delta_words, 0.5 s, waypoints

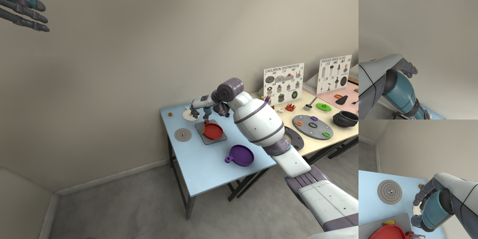R 124 512 558, 13 96 24, -90 1 43, 24, tips 22 36 153, 34 80 155, 9 80 155. L -384 46 457, 73 46 50, 66 -32 -68, 119, tips 21 14 152, 30 -130 154, 6 -130 154. Base. Camera 1516, 0 70 72, 100 0 0

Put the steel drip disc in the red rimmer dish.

R right 0 open 57t499451498i488550497m499474439 L right 0 B500500500
